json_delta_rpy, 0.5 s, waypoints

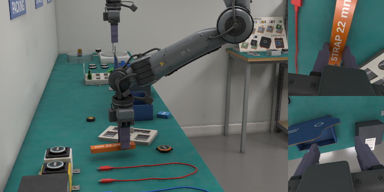R 308 -399 303, 0 0 -100, -6 -100 0, 71. L 326 164 45, 0 0 -100, 11 -99 0, 27. Base. Camera 424 1306 521, -14 -95 -27, -99 14 -1

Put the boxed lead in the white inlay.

{"right": {"position": {"x": -125.7, "y": 71.2, "z": -72.6}, "rotation": {"roll": 0.2, "pitch": 0.0, "yaw": -16.2}, "grip": 0.66}, "left": {"position": {"x": -58.6, "y": -136.1, "z": 22.0}, "rotation": {"roll": 0.0, "pitch": -0.1, "yaw": -24.5}, "grip": 0.26}}
